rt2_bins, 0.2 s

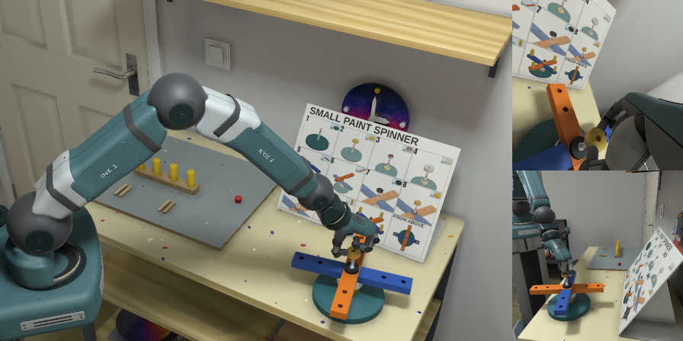R 699 -1 135, -1 0 -100, 100 -2 -1, 15, tips 18 25 107, 18 67 108, 7 45 63. Camera 171 -995 1135, 23 78 -57, 96 -27 2

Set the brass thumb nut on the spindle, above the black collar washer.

0 129 128 124 127 131 129 254 128 128 128 128 128 128 128 128 128
